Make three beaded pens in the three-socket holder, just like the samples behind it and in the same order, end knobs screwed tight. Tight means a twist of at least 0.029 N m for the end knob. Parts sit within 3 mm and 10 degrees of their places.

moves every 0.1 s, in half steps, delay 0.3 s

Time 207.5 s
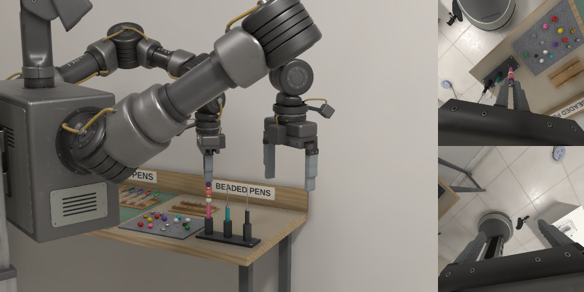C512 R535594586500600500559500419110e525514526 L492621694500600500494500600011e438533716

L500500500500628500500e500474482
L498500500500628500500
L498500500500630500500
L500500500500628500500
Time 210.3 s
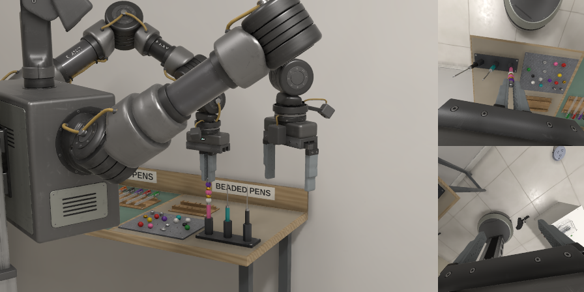C512 R535594586500600500559500419110e525514526 L492621694500600500417500556011e438519706

L500498500
hold
L500498498500478500500
L500500500500450500500
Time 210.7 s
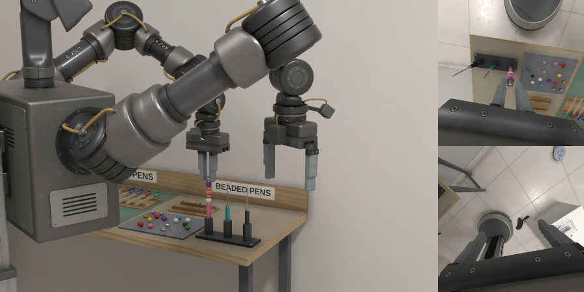C512 R535594586500600500559500419110e525514526 L492621694500600500416500555019e438519707

L500500500500416500500
L500502500500390500500
L500500500500378500500
L500500500500372500500
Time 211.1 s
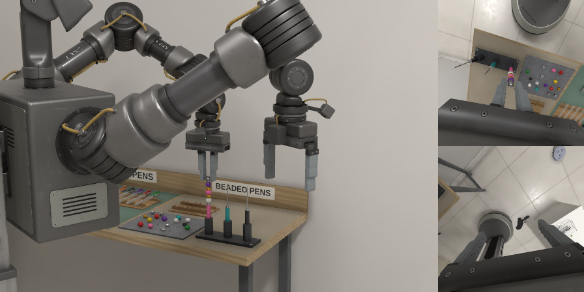C512 R535594586500600500559500419110e525514526 L492621694500600500406500535019e438520707

L500500500500370500500
L498500500500372500500
L498500500500372500500
L498500500500372500500
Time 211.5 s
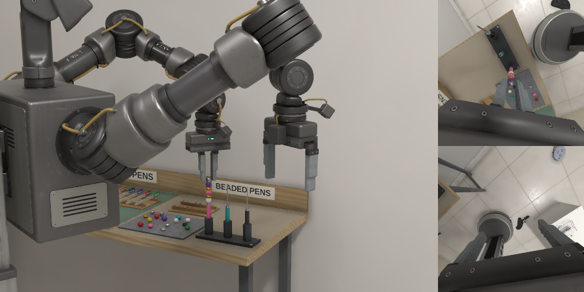C512 R535594586500600500559500419110e525514526 L492621694500600500411500455019e438525711

L500500500500372500500e502520510
L500500500500372500500
L500500500500372500500e502506502
L500500500500372500500
